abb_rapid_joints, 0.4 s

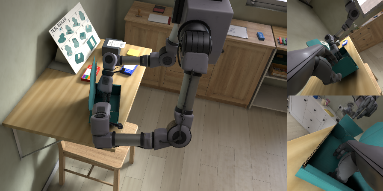R joints 4 -3 80 -145 82 83, 399 -49 997, 7 0 -100, -1 100 0, 55, tips 15 12 124, 24 83 125, 5 81 125, -12 41 61, -27 38 55. L joints -3 28 87 -91 84 87, 367 201 1116, 4 -40 -91, -9 91 -41, 34, tips 15 -22 124, 23 -71 125, 5 -71 125, -11 -40 66, -27 -38 60. Torso joints 739. Base. Camera 232 1193 2133, -2 -76 -66, -99 -6 10
T_ROB_R: MoveAbsJ [3.8,-2.6,79.6,-144.9,81.6,83.4], vmax, fine, tool0;
T_ROB_R: g_MoveTo 55.2;
T_ROB_R: Set_thumb [14.6,12.0,124.1];
T_ROB_R: Set_index [23.8,83.0,124.6];
T_ROB_R: Set_middle [5.0,81.3,125.0];
T_ROB_R: Set_ring [-11.5,41.1,60.6];
T_ROB_R: Set_little [-27.3,38.5,54.8];
T_ROB_L: MoveAbsJ [-2.8,27.8,86.6,-90.8,83.9,86.8], vmax, fine, tool0;
T_ROB_L: g_MoveTo 33.7;
T_ROB_L: Set_thumb [15.0,-22.2,124.1];
T_ROB_L: Set_index [22.6,-71.1,125.4];
T_ROB_L: Set_middle [5.0,-70.7,125.0];
T_ROB_L: Set_ring [-11.3,-40.3,66.0];
T_ROB_L: Set_little [-27.1,-37.7,59.6];
Set_torso [738.6];
Set_base [0.0,0.0,0.0];

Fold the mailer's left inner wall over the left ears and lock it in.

T_ROB_R: MoveAbsJ [3.6,-2.5,78.3,-145.0,80.3,82.5], vmax, fine, tool0;
T_ROB_R: g_MoveTo 53.9;
T_ROB_R: Set_thumb [14.7,13.0,124.1];
T_ROB_R: Set_index [23.8,81.2,124.9];
T_ROB_R: Set_middle [5.0,82.0,125.1];
T_ROB_R: Set_ring [-11.5,40.4,63.6];
T_ROB_R: Set_little [-27.3,38.4,56.6];
T_ROB_L: MoveAbsJ [-3.3,28.3,83.6,-87.2,83.5,83.1], vmax, fine, tool0;
T_ROB_L: g_MoveTo 34.2;
T_ROB_L: Set_thumb [15.1,-22.9,124.0];
T_ROB_L: Set_index [23.0,-71.1,125.0];
T_ROB_L: Set_middle [5.0,-70.6,125.1];
T_ROB_L: Set_ring [-11.5,-40.6,65.3];
T_ROB_L: Set_little [-27.1,-37.7,59.7];
